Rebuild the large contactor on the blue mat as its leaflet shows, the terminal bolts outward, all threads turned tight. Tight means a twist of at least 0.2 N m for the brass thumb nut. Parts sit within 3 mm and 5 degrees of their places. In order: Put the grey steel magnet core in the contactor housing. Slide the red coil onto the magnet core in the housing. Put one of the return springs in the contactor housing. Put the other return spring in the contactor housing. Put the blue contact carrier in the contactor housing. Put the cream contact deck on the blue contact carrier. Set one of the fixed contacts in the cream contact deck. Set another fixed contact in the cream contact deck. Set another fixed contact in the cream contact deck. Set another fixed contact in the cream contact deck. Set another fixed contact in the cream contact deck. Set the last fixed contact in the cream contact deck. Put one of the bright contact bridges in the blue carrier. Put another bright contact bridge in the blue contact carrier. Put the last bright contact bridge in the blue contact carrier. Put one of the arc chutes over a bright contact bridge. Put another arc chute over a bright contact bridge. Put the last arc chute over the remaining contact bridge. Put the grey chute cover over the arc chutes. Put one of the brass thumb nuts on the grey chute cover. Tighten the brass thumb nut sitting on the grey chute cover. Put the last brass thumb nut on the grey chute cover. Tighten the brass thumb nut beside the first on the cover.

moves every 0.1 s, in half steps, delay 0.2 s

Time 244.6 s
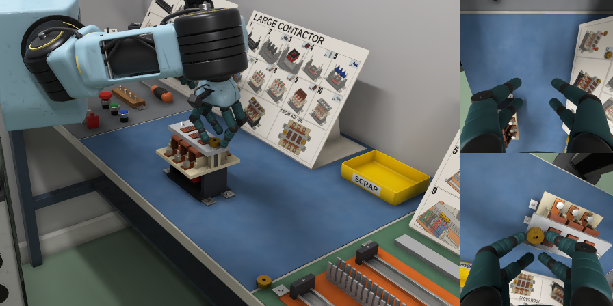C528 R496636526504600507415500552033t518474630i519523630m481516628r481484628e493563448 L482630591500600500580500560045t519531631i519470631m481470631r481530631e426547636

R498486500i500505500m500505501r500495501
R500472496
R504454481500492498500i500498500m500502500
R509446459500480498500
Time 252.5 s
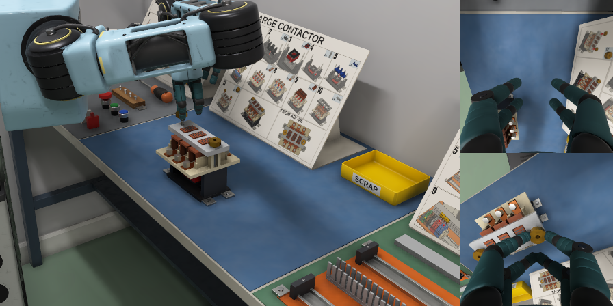C528 R480632548509600502480500598018t518485630i519519631m481505627r481495627e501568476 L482630591500600500580500560045t519531631i519470631m481470631r481530631e426547636

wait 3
R500500496
R499500494500502498500
R499502492502502498500
R499506494
R500508496
R500512498
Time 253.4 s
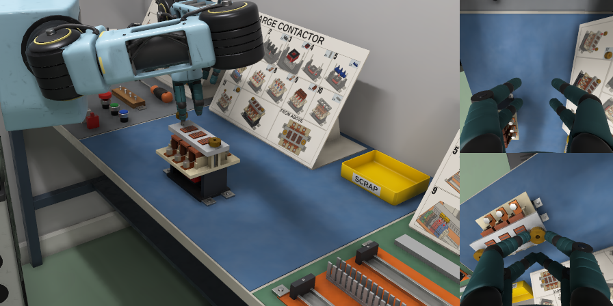C528 R480633547510599502481500598018t518485630i519519631m481505627r481495627e501568475 L482630591500600500580500560045t519531631i519470631m481470631r481530631e426547636

R498512498i499465480
R498512498
R498510498
hold
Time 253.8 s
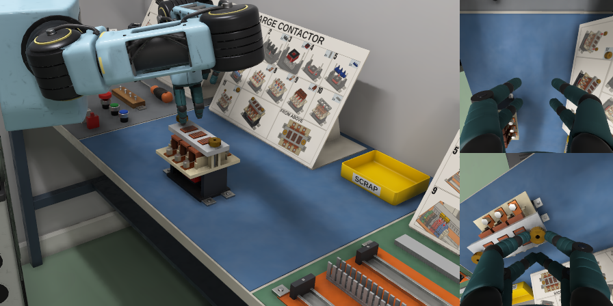C528 R480634547510599502481500598018t518485630i519519631m481505627r481495627e501569475 L482630591500600500580500560045t519531631i519470631m481470631r481530631e426547636

hold
hold
R497504490500550500500
R496504484500598500500e499492506
R491504479500640500500e497490510
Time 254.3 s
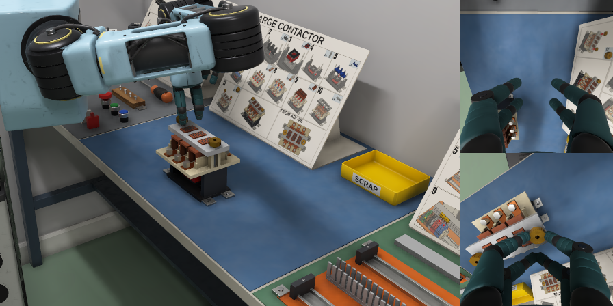C528 R480635547510599503482499598018t518485631i519519631m481505627r481495627e501569475 L482630591500600500580500560045t519531631i519470631m481470631r481530631e426547636

R487504479500656500500e497490512
R484502480498662500500i499465480e497492512
R480502484498664500500e497490512
R477502489498666498500e499492510
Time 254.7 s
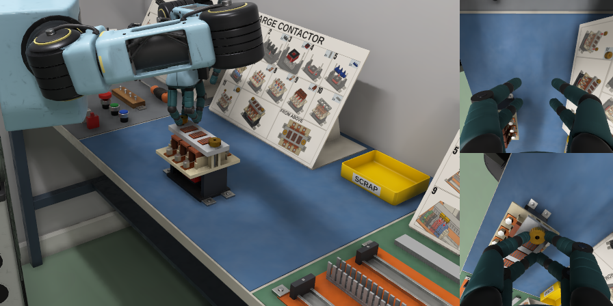C528 R479635544509600496549499587018t518485631i519518631m481505627r481495627e501567476 L482630591500600500580500560045t519531631i519470631m481470631r481530631e426547636

R475502493498666498500e499496510
R474504499500666498500e499496508
R474504503500666500500e498494504
R477504509500666500500t501521491i499465480e498492502
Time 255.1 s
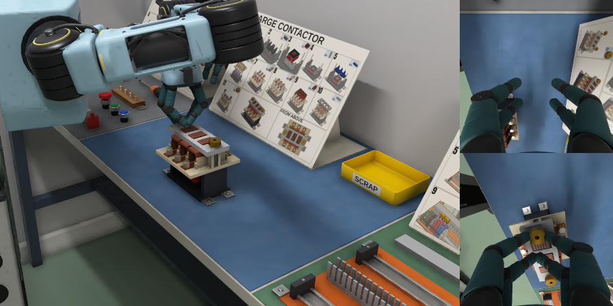C528 R476635542502600490598499517018t518485631i519518631m481505627r481495627e500566477 L482630591500600500580500560045t519531631i519470631m481470631r481530631e426547636

R480502515500666500500i499465480e498490500
R484502518500666500500i499465480e496490502
R486504522500666500500i499465480e496488500
R493504523500666502500i499465480e496484496
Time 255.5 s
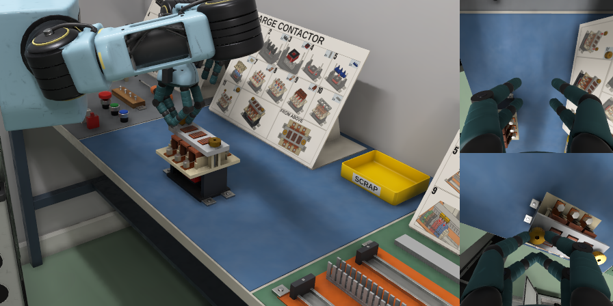C528 R472635544495600492576499435018t519484631i519518631m481505627r481495627e500564477 L482630591500600500580500560045t519531631i519470631m481470631r481530631e426547636

R497504525500666502500i499465480
R503502524500666502500i499465480
R509504523500666500500i499465480
R512504519500666500500t500520491i499465480
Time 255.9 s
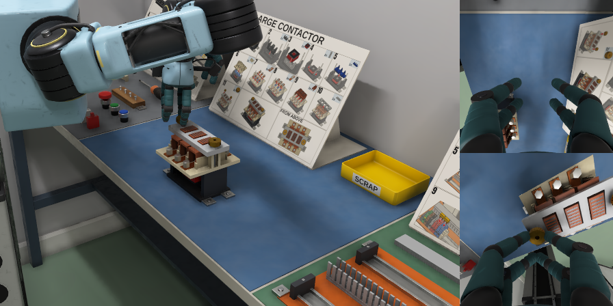C528 R471635547491600499498499400018t519485631i519518631m481505627r481495627e499561477 L482630591500600500580500560045t519531631i519470631m481470631r481530631e426547636

R518504516502666500500i499465480e488466499
R522504512502666500500i499465480
R523504505502666500500i499465480
R524504501502666500500i499465480
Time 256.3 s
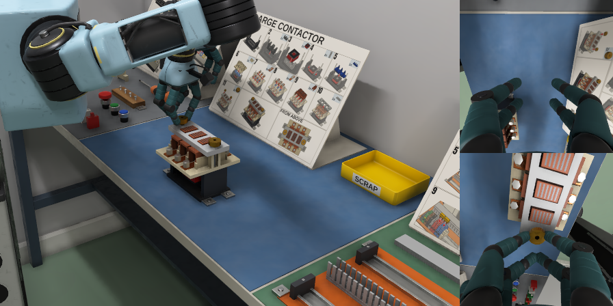C528 R473635550494600507421499439018t518485631i519518631m481505627r481495627e497556477 L482630591500600500580500560045t519531631i519470631m481470631r481530631e426547636

R524502495502666500500i499465480
R521504489502666500500i499465480e477456511
R518504486502658500500i499465480
R513504488500616498500i499465480
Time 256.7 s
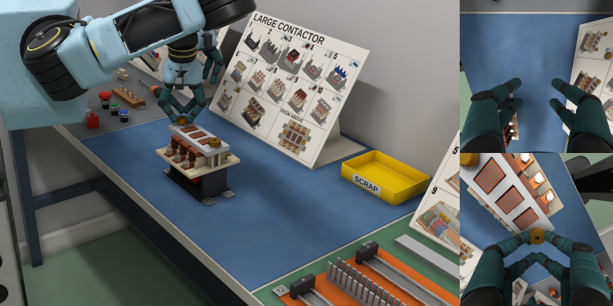C528 R477635551501600509403499522018t518484631i519518631m481505627r481495627e495550478 L482630592500600500580500560045t519531631i519470631m481470631r481530631e426547636

R507502491500570498500t500521491i499465480
Ri499465480
Ri498465480
Ri498465480
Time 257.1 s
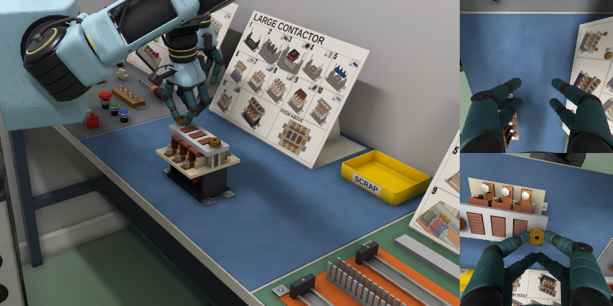C528 R479635549507600507432500573018t518484631i519518631m481505627r481495627e492546479 L482630592500600500580500560045t519531631i519470631m481470631r481530631e426547636

Ri498465480
Rt500516494i499473487m500485492r500515492
R500502498500498500500t500505499i499490497m500495498r500505498
R498502500500488500500t500499500i500501500m500501500r500499500
R493500505498446500500t500497500i500503500m500503500r500497500
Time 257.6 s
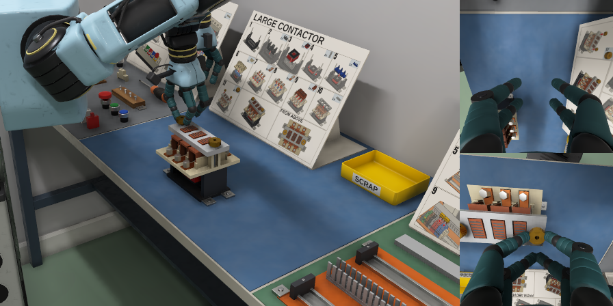C528 R479635549507600506434500575018t518484631i519518631m481505627r481495627e492546480 L482630592500600500580500560045t519531631i519470631m481470631r481530631e426547636

R487500510498402500500t500495500i500505500m500505500r500495500
R481500510498364500500t500493500i500507500m500512502r500488502
R477498507500346500500i500506500m500513503r500487503
R474498501500340500500t500498500i500501500m500511503r500489503
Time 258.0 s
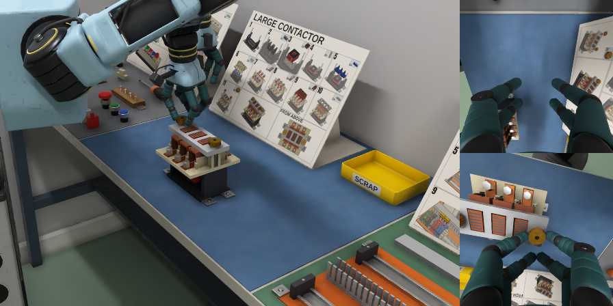C528 R478635550505600507415500552027t518480631i519522631m481509628r481491628e494549479 L482630591500600500580500560045t519531631i519470631m481470631r481530631e426547636

R473498497500338500500i500498500m500507502r500493502
R477500491500338500500m500504501r500496501e515536492
R478500486500336500500e513532494
R482500482500336502500r500498500e511532495
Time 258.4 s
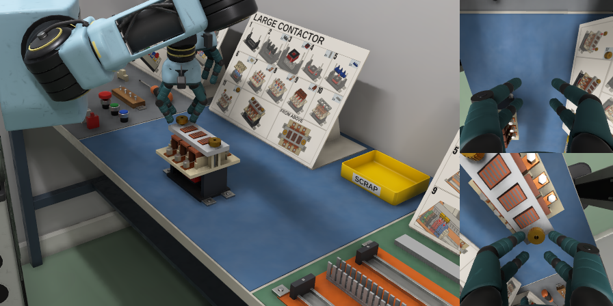C528 R474635551498600508405500470033t518476631i519525631m481521631r481479631e497556478 L482630591500600500580500560045t519531631i519470631m481470631r481530631e426547636

R485498480500336502500m500501500e511530495
R489500477500336502500
R495500476500338500500
R499500476500338500500
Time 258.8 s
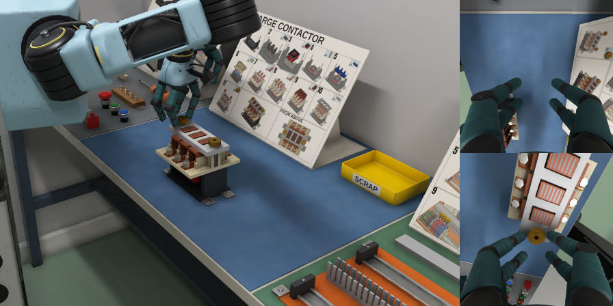C528 R471635548492600503463500407031t518476631i519524631m481523631r481477631e499560477 L482630591500600500580500560045t519531631i519470631m481470631r481530631e426547636

R505500477500338500500
R510498479500336502500e504518500
R514500480500336502500e502514502
R516500484500336500500
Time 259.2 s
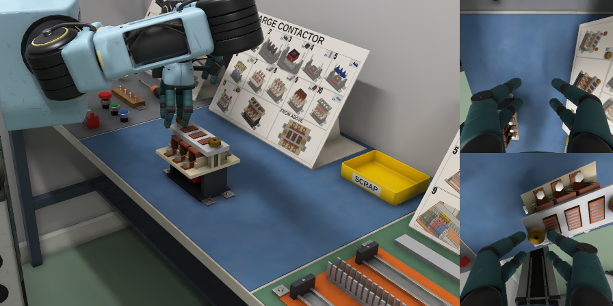C528 R472635545493600496547500412031t518476631i519524631m481523631r481476631e500564476 L482630591500600500580500560045t519531631i519470631m481470631r481530631e426547636

R519500488500336500500
R521498493500336500500
R522498499500336500500
R521498506500338500500e502508500
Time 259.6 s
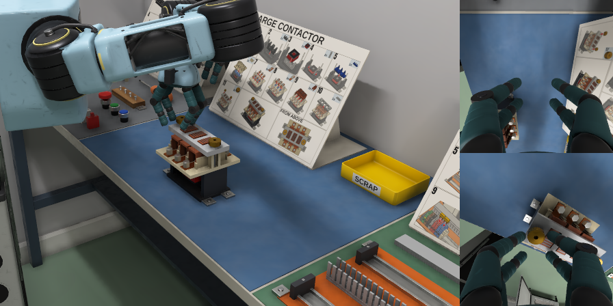C528 R475635542498600492598500480031t518476631i519524631m481523631r481476631e500566476 L482630591500600500580500560045t519531631i519470631m481470631r481530631e426547636

R519500510498338500500e502506502
R516500514498338500500e500502504
R512500517500336500500
R508498519500336500500
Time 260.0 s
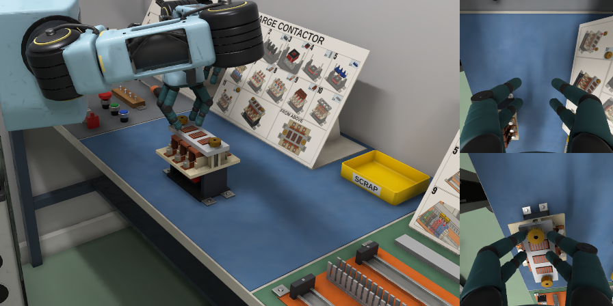C528 R478635543505600493578500563031t518476631i519524631m481523631r481476631e501567476 L482630591500600500580500560045t519531631i519470631m481470631r481530631e426547636

R504498520500344500500
R502498516500386500500
R499500508500432500500
hold
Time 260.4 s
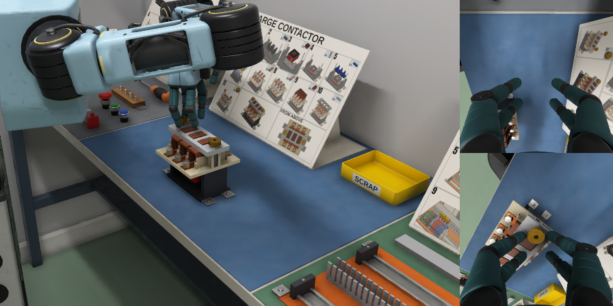C528 R480635547508600499503500600031t518476631i519524631m481523631r481476631e501569476 L482630591500600500580500560045t519531631i519470631m481470631r481530631e426547636

hold
hold
hold
R498500498500504500500t500506500i500494500m500494500r500506500
